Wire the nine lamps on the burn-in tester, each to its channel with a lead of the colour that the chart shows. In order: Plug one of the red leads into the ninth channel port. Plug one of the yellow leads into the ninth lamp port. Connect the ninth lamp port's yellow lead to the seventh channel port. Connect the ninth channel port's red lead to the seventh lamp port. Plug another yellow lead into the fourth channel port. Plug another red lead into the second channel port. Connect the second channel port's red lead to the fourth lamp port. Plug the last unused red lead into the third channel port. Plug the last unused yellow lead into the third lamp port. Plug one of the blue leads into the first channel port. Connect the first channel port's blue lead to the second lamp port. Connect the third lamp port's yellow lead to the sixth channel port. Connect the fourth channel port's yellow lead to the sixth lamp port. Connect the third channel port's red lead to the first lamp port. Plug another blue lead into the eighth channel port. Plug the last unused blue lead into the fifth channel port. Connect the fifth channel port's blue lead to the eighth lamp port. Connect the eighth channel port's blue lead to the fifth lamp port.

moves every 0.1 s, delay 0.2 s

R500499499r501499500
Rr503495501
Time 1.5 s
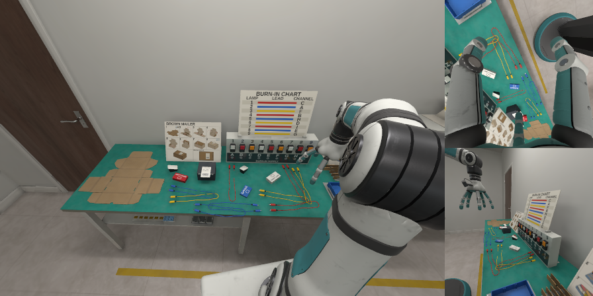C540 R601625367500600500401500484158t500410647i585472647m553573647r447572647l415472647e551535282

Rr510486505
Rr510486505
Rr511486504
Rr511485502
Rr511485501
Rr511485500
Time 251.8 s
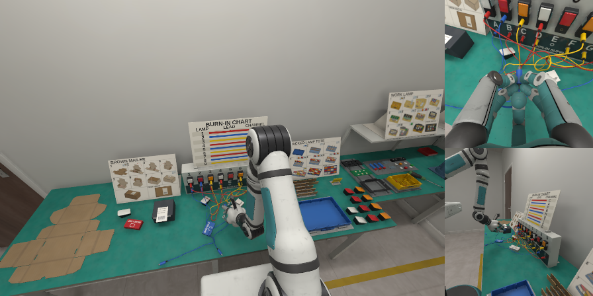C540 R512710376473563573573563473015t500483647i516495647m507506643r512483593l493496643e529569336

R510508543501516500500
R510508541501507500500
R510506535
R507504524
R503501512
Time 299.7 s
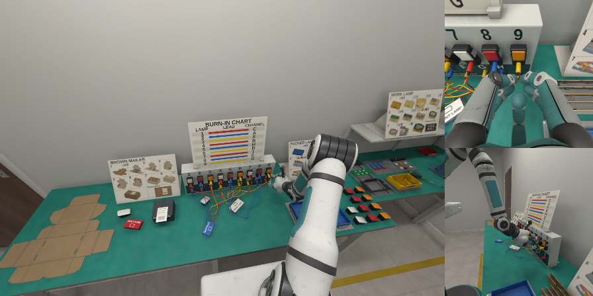C540 R581707421487559580566566463020t500483647i516495647m510513646r512483593l484495647e573577334

R500499499
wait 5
R499499499
hold
hold
hold
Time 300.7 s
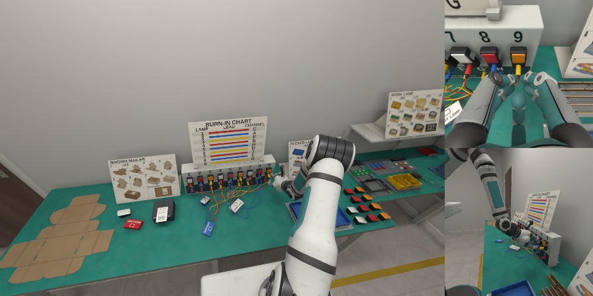C540 R581707421487559580566566463020t500483647i516495647m510513646r512483593l484495647e573577335

R498502506
R497505513
R496508517
R497509516
R498512511
R499513506
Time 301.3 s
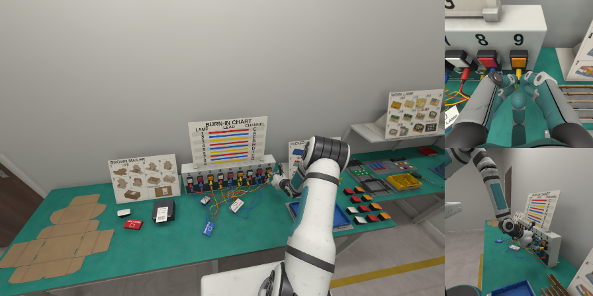C540 R580710427487559580565566463020t500483647i516495647m510513646r512483593l484495647e571582338

R499508502
hold
hold
hold
R500501499
R500502499
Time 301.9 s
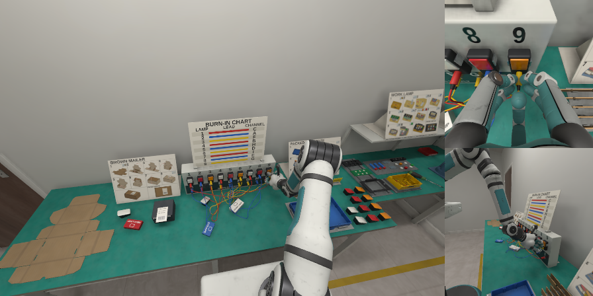C540 R579715430487559580566566463020t500483647i516495647m510513646r512483593l484495647e571585340

R500503499
R499503499
hold
hold
R500499499
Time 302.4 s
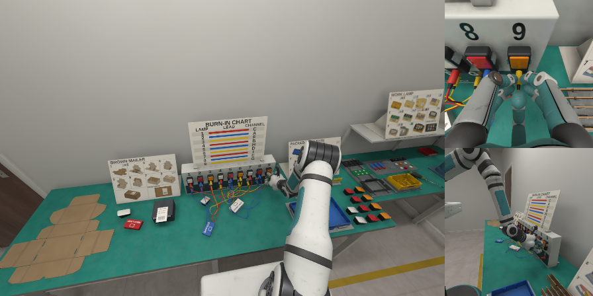C540 R579717430487559580566566463020t500483647i516495647m510513646r512483593l484495647e572587341

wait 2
Rm496494499l507502499
hold
Rm495494499l508502498
Rm495494498l507502498
Rm494493497l509503496
R500499499m493492496l510504496
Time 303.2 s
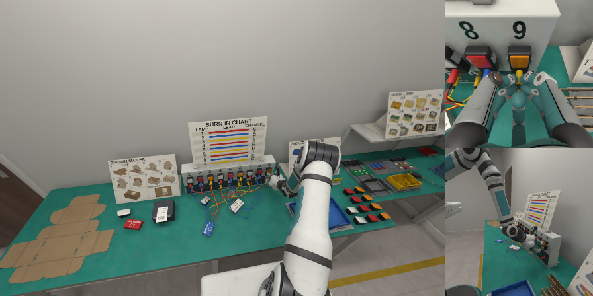C540 R579717430487559580566566463015t500483647i516495647m506508647r512483593l491497647e572587341

Rm492491494l511505495
Rm490489492l512506493
Rm489489491l514507491
Rl514508491
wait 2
R499498502
R499498504
R499497505
R499497506
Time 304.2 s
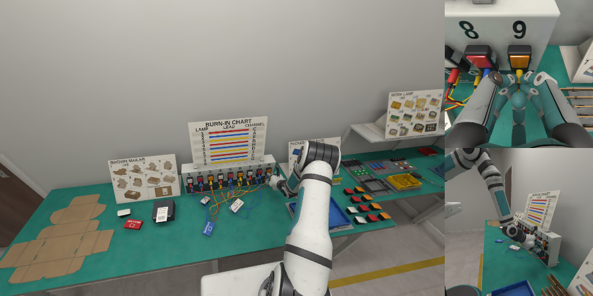C540 R579717430487559580565566462015t500483647i516495647m505507647r512483593l492497647e571587341

R499496508
R499496508m497493495l506500496
R499497508m497490494l507498496
R499497508m496487492l510497495
R498497508m496484490l514497492
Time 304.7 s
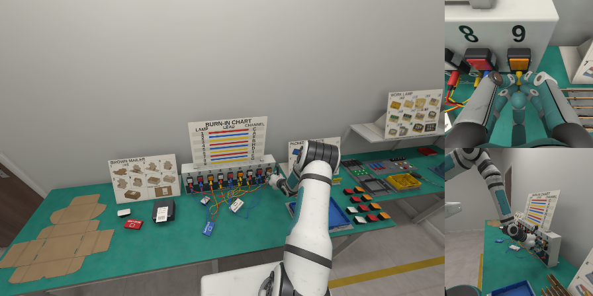C540 R579716431487559579565565462015t500483647i516495647m504509646r512483593l490498647e571587341

R498498507m497484490l517497490
R499499503m497484490l517497490
R500499499
R500498499
hold
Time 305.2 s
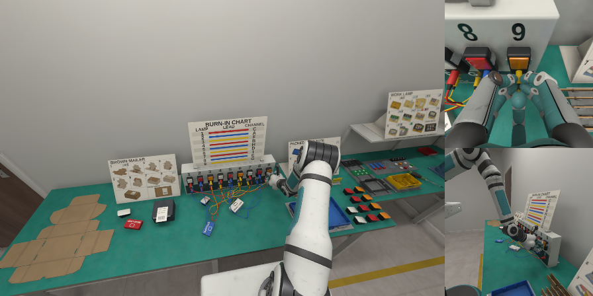C540 R579717430487559580565565462015t500483647i516494647m508504645r512483593l493494645e571587341

hold
hold
hold
Rm504506501l493498501
hold
Rl493497500
